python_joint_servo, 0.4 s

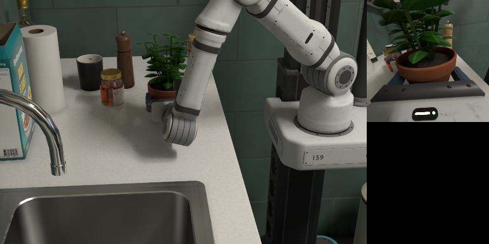R joints 65 42 118 110 -94 163, 29 -433 65, -99 -8 -6, -8 100 -2, 101. Torso joints 481. Camera 1433 -475 703, -89 5 -46, 6 100 -1
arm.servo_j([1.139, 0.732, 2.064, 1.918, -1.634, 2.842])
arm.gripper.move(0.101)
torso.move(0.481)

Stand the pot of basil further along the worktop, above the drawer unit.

arm.servo_j([1.139, 0.740, 2.059, 1.922, -1.634, 2.845])
arm.gripper.move(0.093)
